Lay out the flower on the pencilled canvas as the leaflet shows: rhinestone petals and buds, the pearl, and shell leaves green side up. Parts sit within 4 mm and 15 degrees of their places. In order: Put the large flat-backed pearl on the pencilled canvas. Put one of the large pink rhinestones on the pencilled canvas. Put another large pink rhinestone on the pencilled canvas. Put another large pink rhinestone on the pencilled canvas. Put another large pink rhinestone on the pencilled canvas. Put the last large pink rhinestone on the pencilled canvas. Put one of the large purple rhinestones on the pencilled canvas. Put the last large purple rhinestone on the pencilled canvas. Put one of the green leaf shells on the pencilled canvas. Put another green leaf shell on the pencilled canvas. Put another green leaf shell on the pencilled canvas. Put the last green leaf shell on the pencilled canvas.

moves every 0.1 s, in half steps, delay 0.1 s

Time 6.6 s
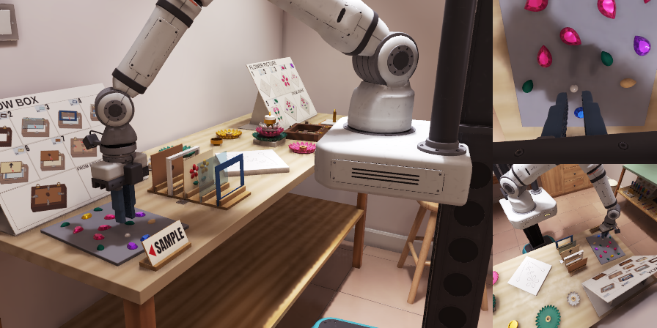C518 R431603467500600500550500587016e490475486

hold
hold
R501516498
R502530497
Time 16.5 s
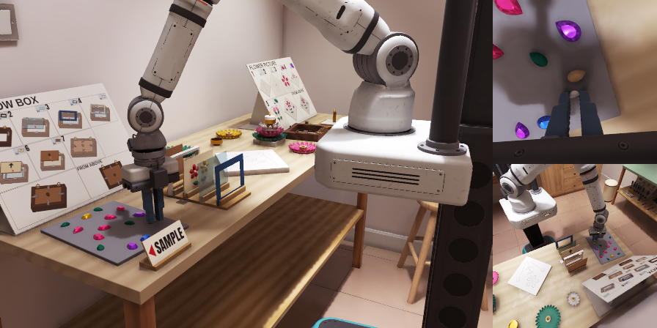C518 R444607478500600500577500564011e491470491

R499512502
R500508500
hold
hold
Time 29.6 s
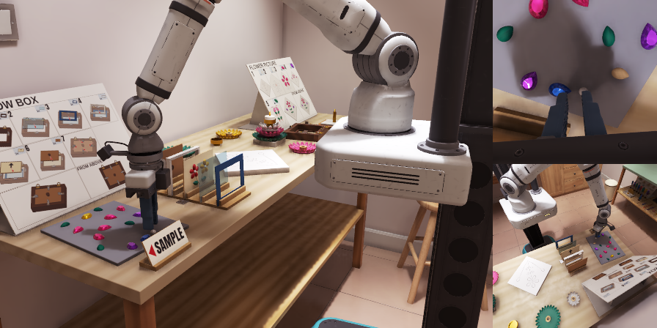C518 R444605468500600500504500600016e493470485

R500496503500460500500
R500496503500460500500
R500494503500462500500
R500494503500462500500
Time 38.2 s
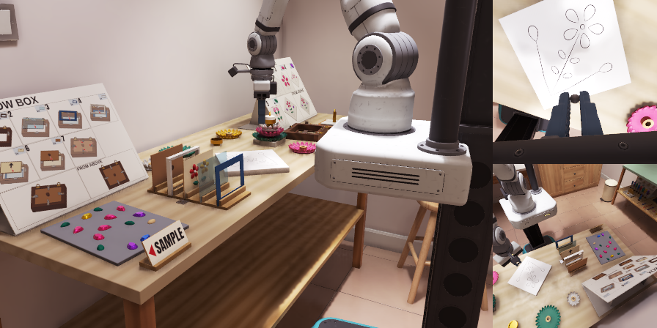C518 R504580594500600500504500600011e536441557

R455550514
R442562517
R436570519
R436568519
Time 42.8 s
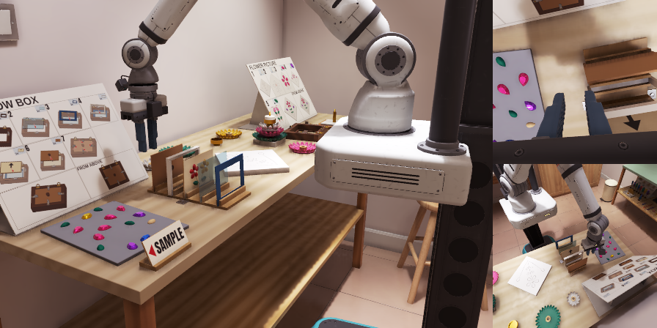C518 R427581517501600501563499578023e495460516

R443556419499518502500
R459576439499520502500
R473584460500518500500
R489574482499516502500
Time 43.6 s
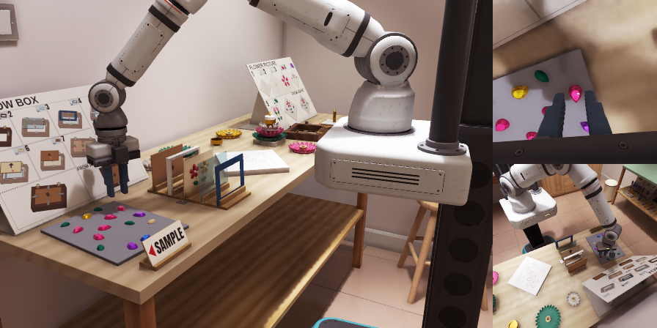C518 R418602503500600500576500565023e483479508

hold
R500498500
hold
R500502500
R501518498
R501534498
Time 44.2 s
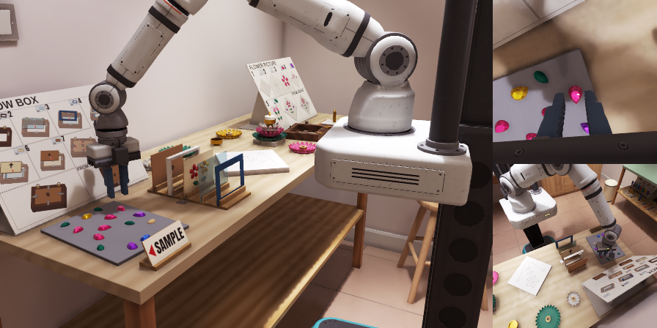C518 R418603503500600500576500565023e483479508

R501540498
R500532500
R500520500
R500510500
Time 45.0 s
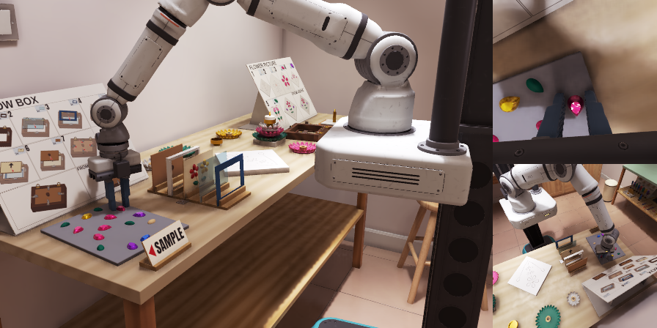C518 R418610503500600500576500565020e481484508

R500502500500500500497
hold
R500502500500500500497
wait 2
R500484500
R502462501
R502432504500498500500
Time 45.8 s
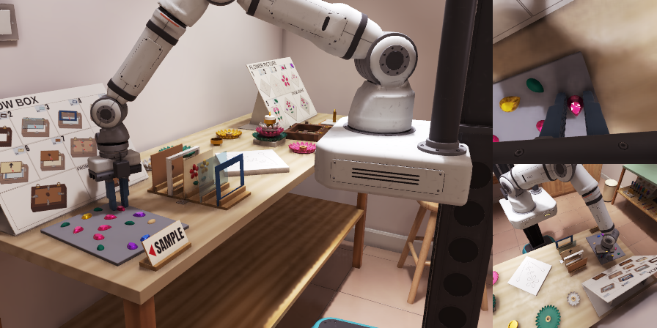C518 R417607503500600500576500565019e482481508

R507412510
R515400526500496500500
R526400545500494500500
R541416568500492500500
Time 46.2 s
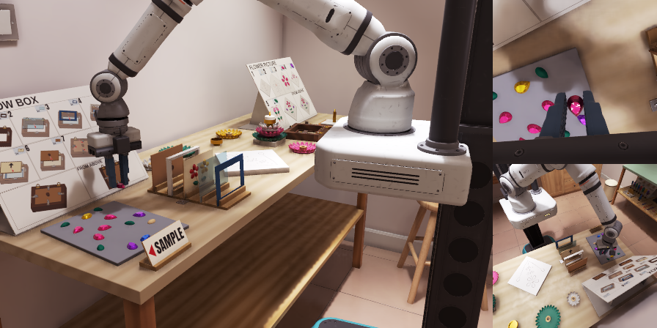C518 R420591507500600500575500566019e490468511

R550440583501492498500
R558466596501492498500
R560484600501494498500
R562494604500494500500
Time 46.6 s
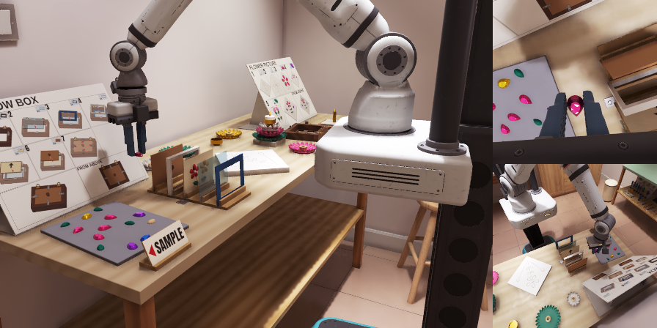C518 R430580524500600500571500570019e498457520

R562498604500494500500
R563500605500492500500
R562500604501492498500
R562500604501494498500
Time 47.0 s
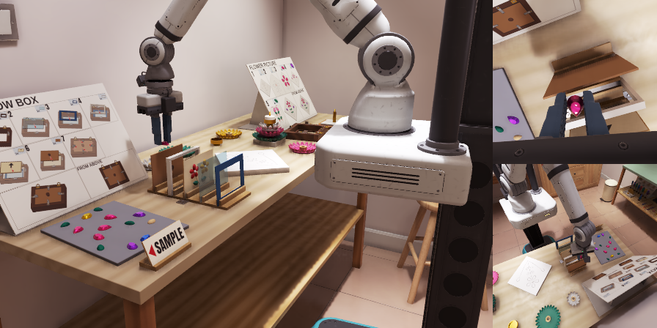C518 R443580544500600500568501574019e504452532

R563500603501494498500
R563500603500494500500
R562498604500492500500
R562500604500492500500
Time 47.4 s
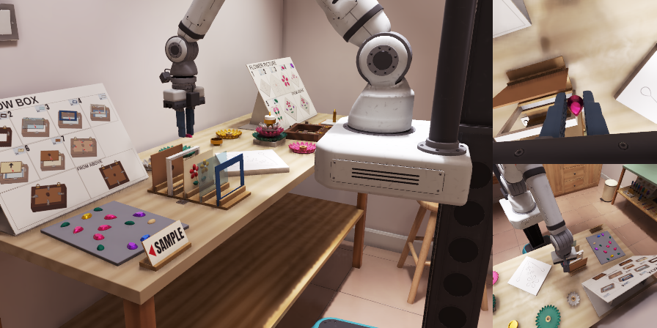C518 R457580567500600499564501577019e511450543

R562500604501494498500
R562504604501494498500
R560510603503494500500
R559528597502492501500
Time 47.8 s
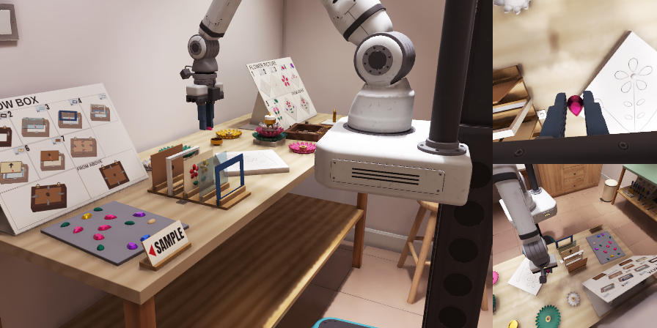C518 R468580586500600499561500580019e517451554

R554544591500492500500
R541564571501494498500
R528576549501494498500
R515572524503494500500
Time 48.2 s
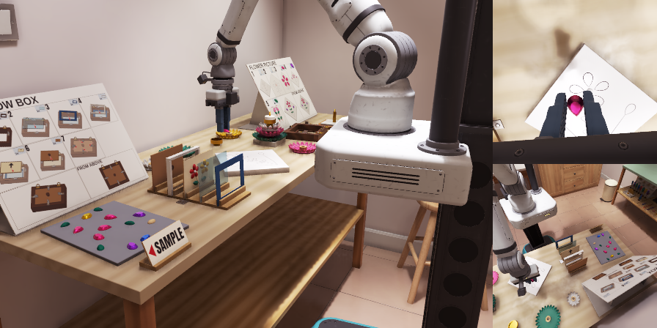C518 R478590602500600499557500582019e517458566

R507554510502496501500
R502530501
hold
hold
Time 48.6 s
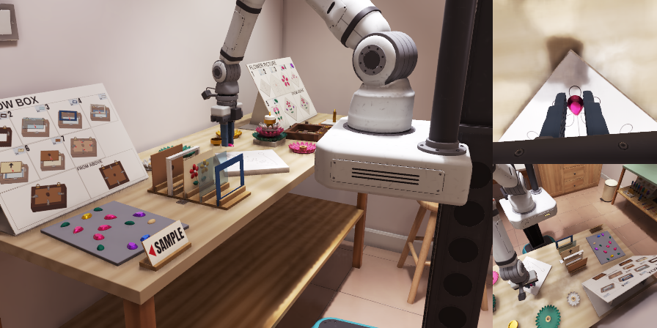C518 R479600604500600500555500584019e515463569

hold
hold
R501516498
R501532498
R501540498
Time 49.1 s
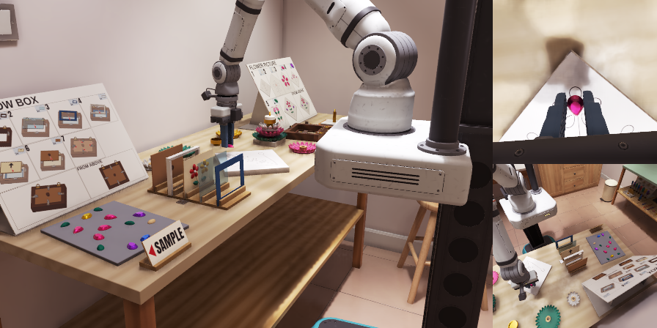C518 R479602604500600500555500584019e514465570

R500530500
R500518500
R500510500500500500504
hold
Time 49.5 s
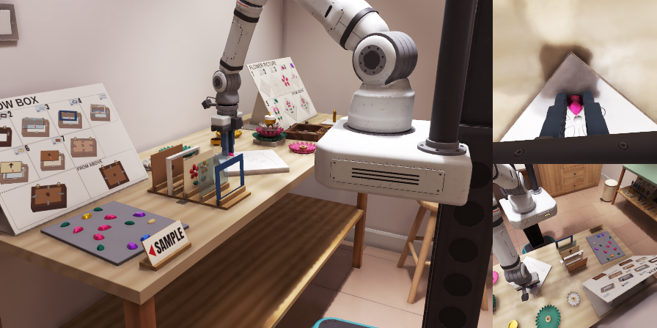C518 R479607604500600500555500584019e512468572

hold
hold
hold
hold
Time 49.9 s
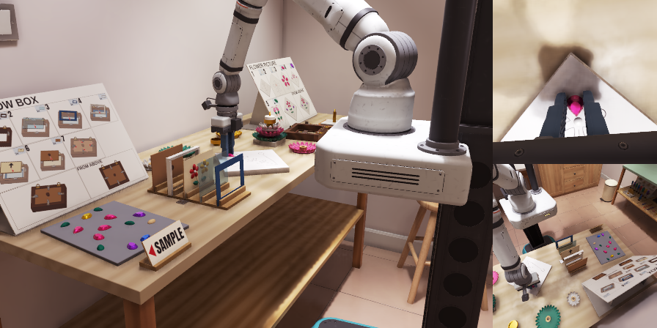C518 R479608604500600500555500584023e512468572

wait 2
R500482500
R500460500
R498432496
R495416486
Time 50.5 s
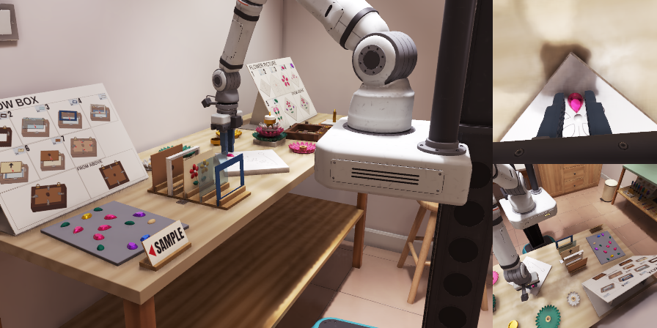C518 R479603604500600500555500584023e514464569

R485406466
R477408445
R467428420
R459450404
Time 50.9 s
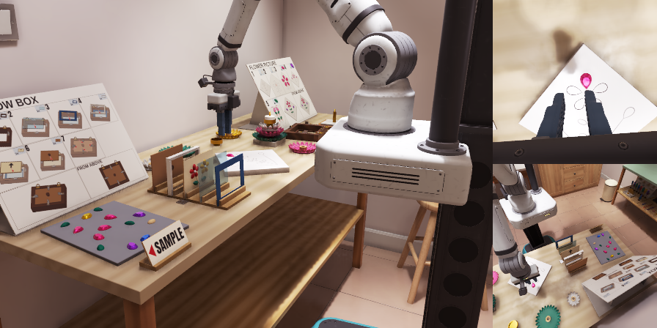C518 R474583594500600501555500584023e519451558

R457476395498502499500
R453488392
R455498391
R453500390
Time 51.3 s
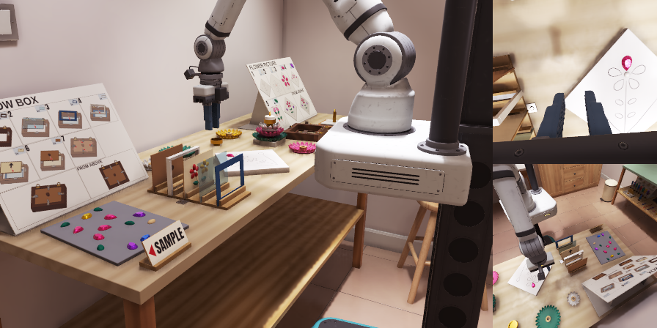C518 R465580573500600500555500583023e515448545

R454500388500502500500
R453500390
R455500391
R455500391
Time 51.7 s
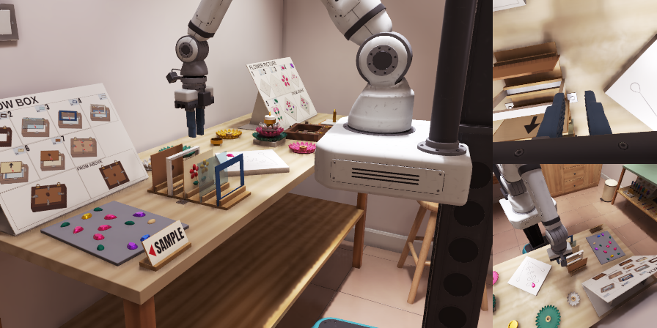C518 R456580551500600501556499583023e510448533

R455500391
R453500390
R453500390499502502500
R453500390
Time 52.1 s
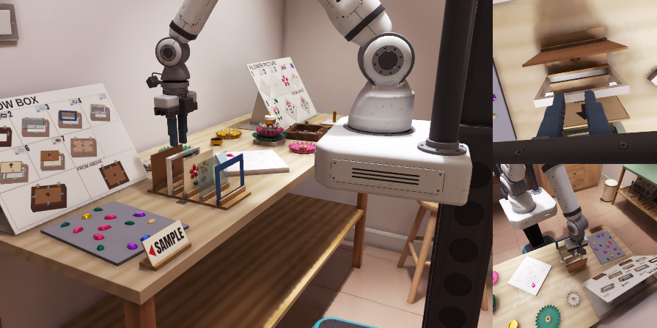C518 R447580531500600501556499583023e505450522

R455500391
R453500390
R453500390498502499500
R453500390
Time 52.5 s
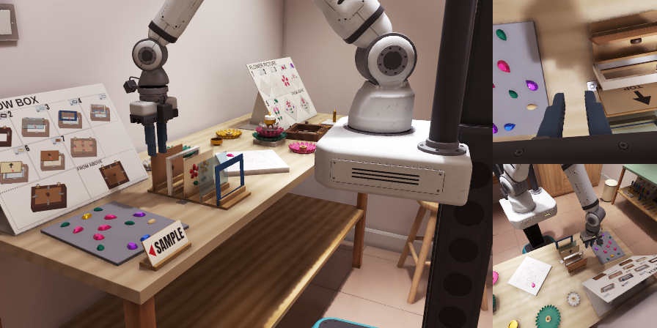C518 R438580509500600501557499582023e501454510

R455500391
R455500391
R455506391
R453516392499502502500
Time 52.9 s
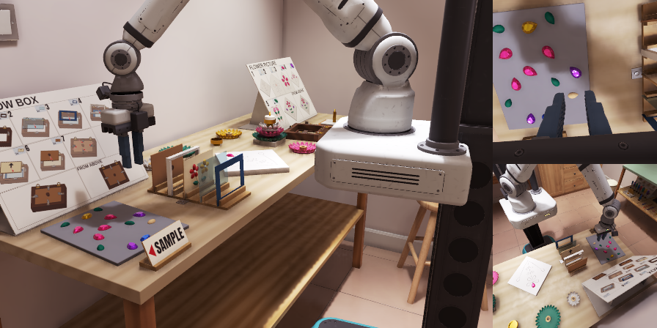C518 R428580487501600500558499582023e496461498

R456536399
R463556410
R472574434
R482582457
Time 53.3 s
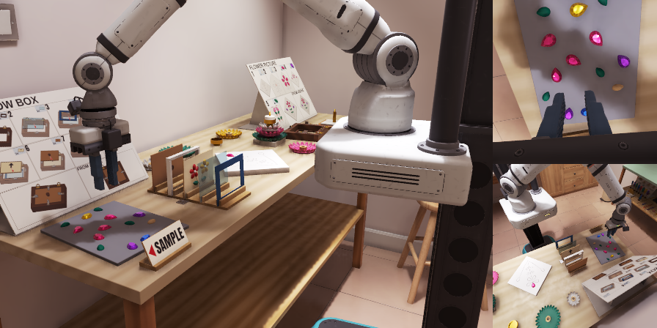C518 R420590467501600500558499581023e489475488

R492574481
R496556492499502502500
R498530499
hold
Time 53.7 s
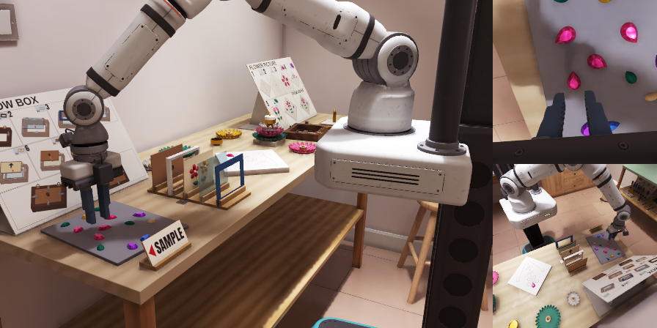C518 R418602464500600500559500581023e486483486

hold
hold
R500518500
R501534498500498500500
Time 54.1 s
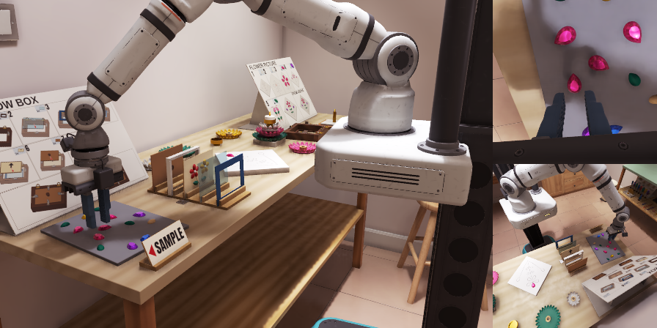C518 R418604464500600500559500581023e485484486

R503542500
R501532498
R502520501
R500510500
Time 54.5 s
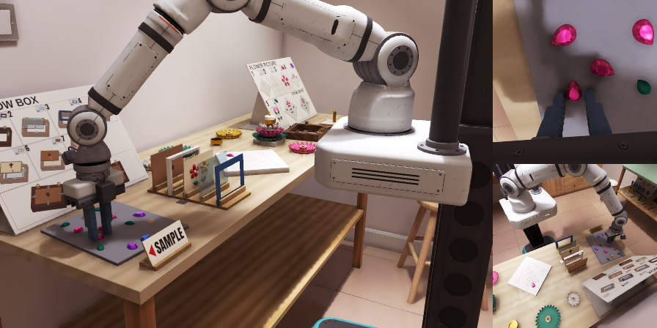C518 R419610464500600500558500581023e484488485

R500504500
R500502500500500500497
hold
hold
R500502500500500500497
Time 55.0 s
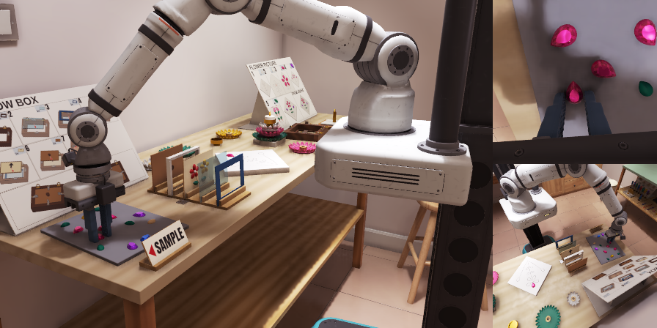C518 R418610464500600500558500581019e484489485

R500502500500500500497
hold
R500502500500500500497
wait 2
R500484500
R502462501
R502430504500498500500
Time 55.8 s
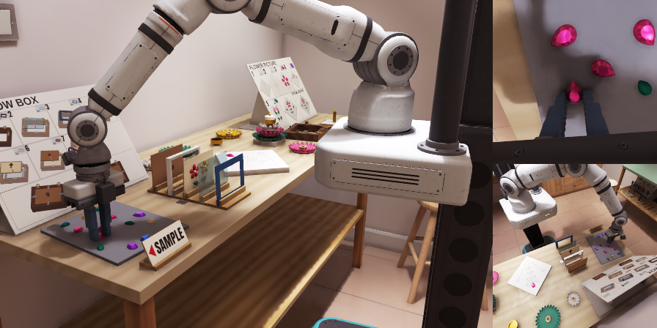C518 R418605464500600500558500581019e484486485

R507412510500494500500
R514400528500490500500
R525400546500488500500
R537416570501488498500
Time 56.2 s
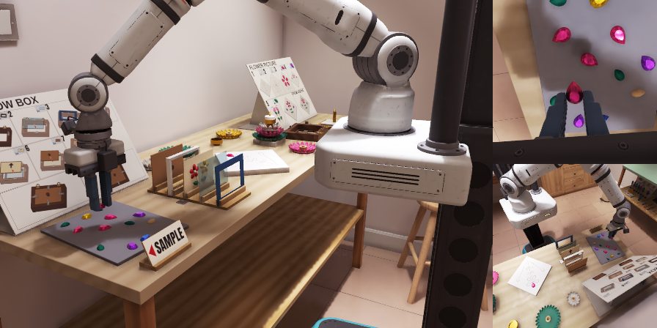C518 R421589469499600500554501584019e491472490

R549440587501488498500
R555468599501488498500
R556484605500486500500
R559494607500486500500
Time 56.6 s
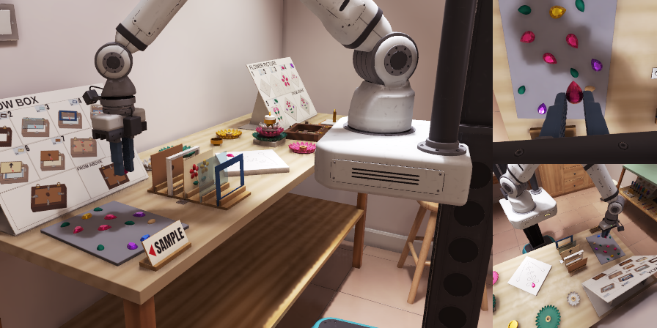C518 R433580490499600500545500589019e498458500

R559498607501488498500
R559500607501488498500
R558500606501488498500
R557498608500486500500
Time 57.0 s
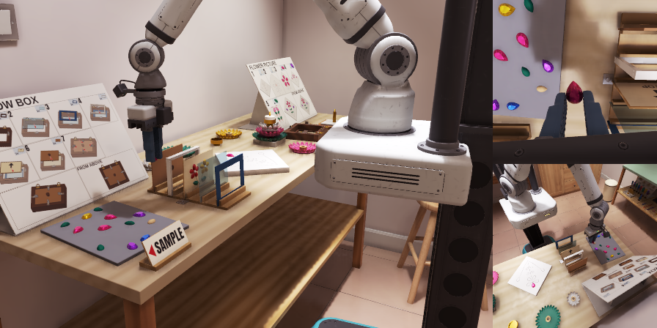C518 R445580511500600500537500593019e504451511

R558498609500486500500
R559500607501488498500
R558500606501488498500
R558500606501488498500
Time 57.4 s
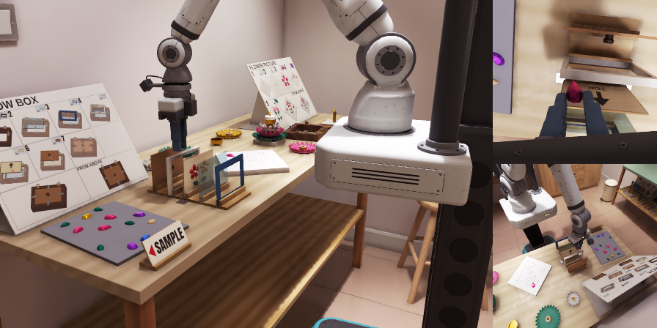C518 R457580533500600500528500596019e510447523

R559498607500488500500
R559500607500488500500
R557500608502486501500
R557500608503486500500
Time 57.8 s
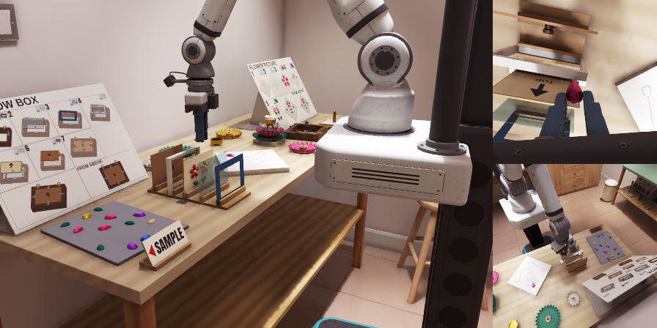C518 R468580554499600499519501598019e516444535

R558500606501488498500
R558500606501488498500
R557500608501488498500
R557502608502486501500
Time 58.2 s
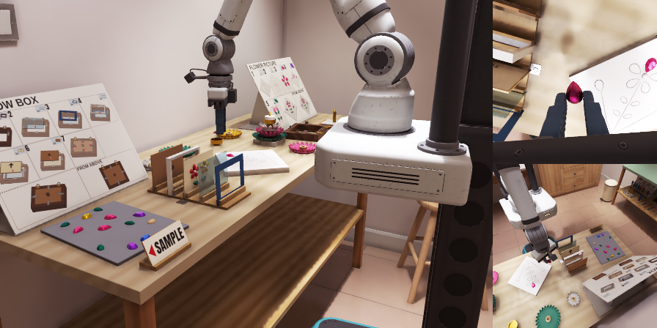C518 R479580573500600499512500599019e522444546

R557508608502486501500
R556526602501488498500
R552546594501488498500
R537566573501488498500
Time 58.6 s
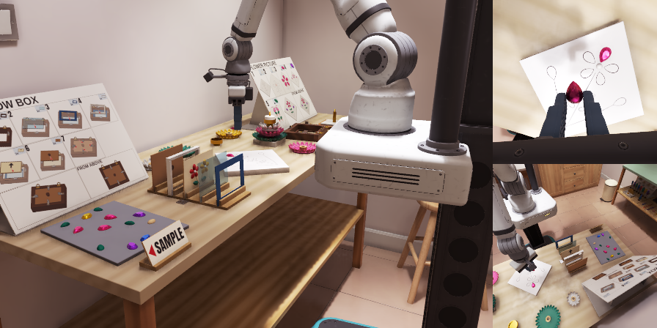C518 R490585593500600499503501600019e526447559

R526576552502488501500
R512572527503490500500
R506556512503492500500
R502530501500494500500
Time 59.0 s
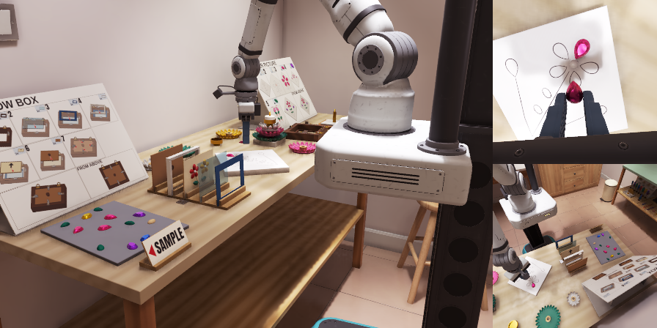C518 R494599600500600500495500600019e522457569

R501510498500498500500
R500500500
hold
hold
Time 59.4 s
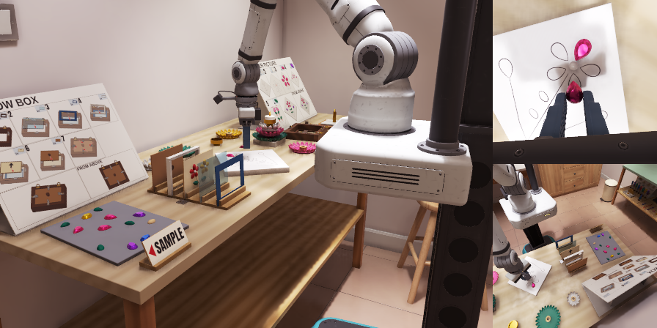C518 R494600600500600500495500600019e521458570

R500518500
R500534500
R500540500
R500530500
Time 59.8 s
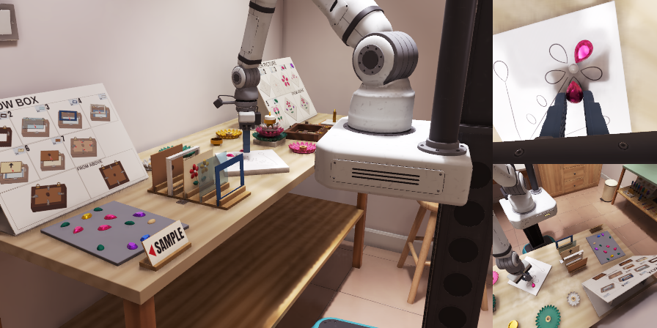C518 R494605600500600500495500600019e519462572

R500518500
R500510500500500500504
R500504500
hold
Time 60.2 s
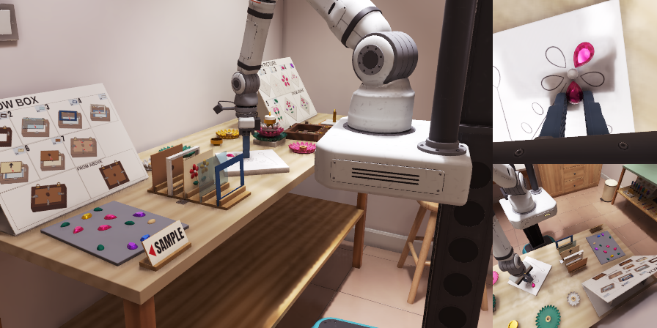C518 R494608600500600500495500600023e518464573

hold
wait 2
R500482500
R500460500
R496434495
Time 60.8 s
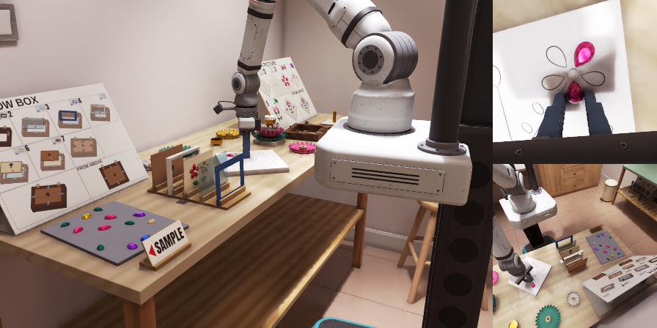C518 R494604600500600500495500600023e519461572

R491418488
R480408473
R469410454
R453426432
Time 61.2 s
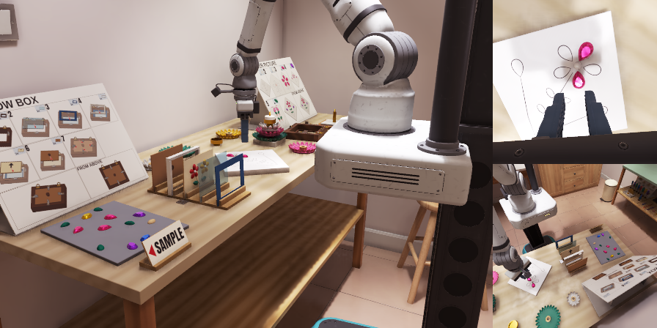C518 R491590596500600500495500600023e524449561

R443448419500502500500
R437474410
R434488408
R431496405
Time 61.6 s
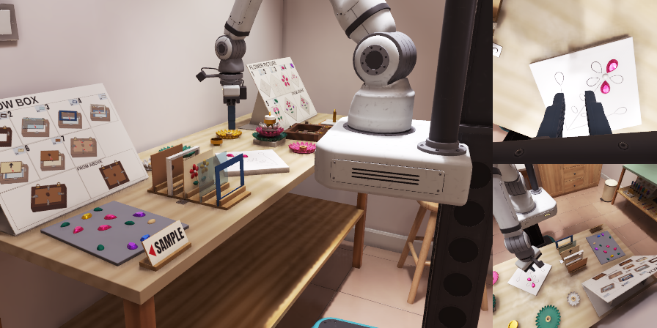C518 R480580580500600501496499600023e521445548

R431498405
R432500404
R434500405
R432502404499502502500
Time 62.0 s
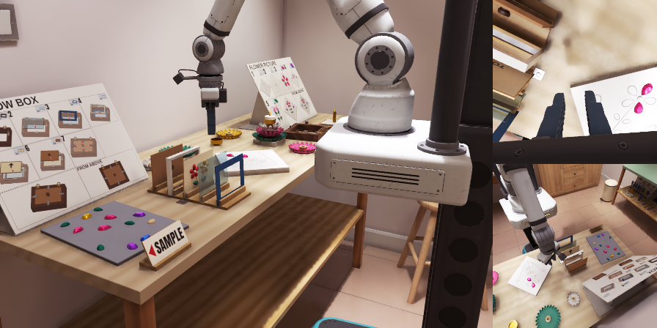C518 R464580559500600501496499600023e514446538

R434502405
R431500405
R433500407
R434500405
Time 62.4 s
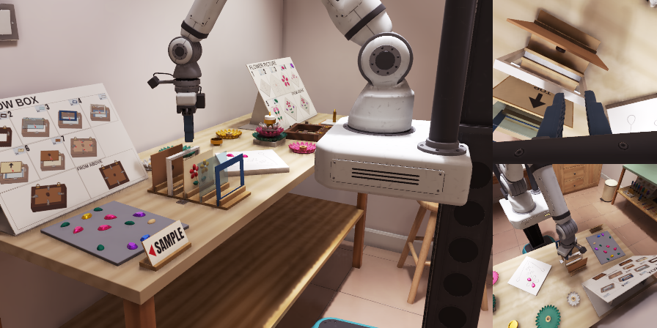C518 R450580540500600501497499600023e507449528

R434500405
R432500404
R432500404498502499500
R434500405
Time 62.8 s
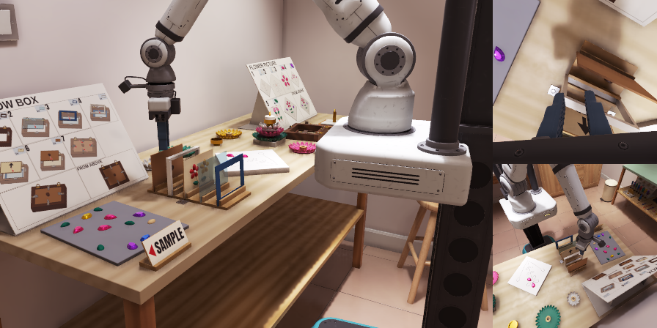C518 R439580524500600501497499600023e501454518

R433502407
R433508407
R434516408
R441536413
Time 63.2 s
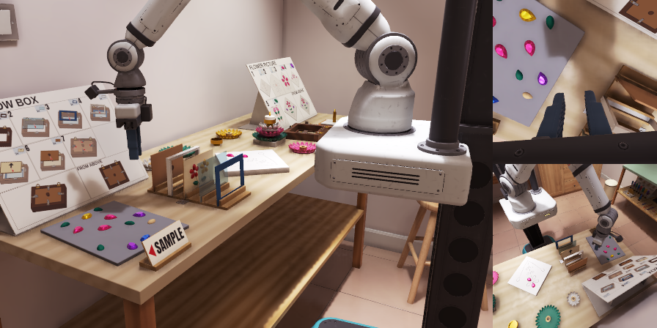C518 R423581503501600500498500600023e493463508

R446556422
R461576443499502502500
R472582464
R488572483
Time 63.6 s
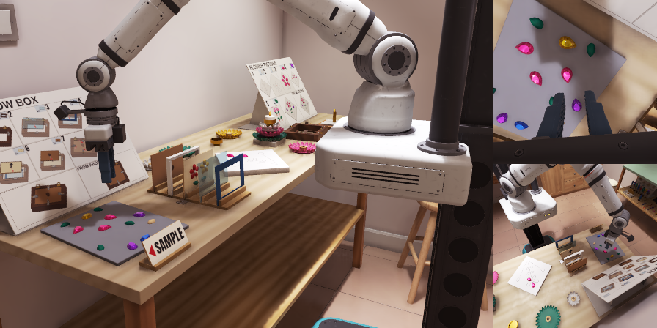C518 R415593491501600500498500600023e485477501

R495554494
R498528499
R502510501
hold
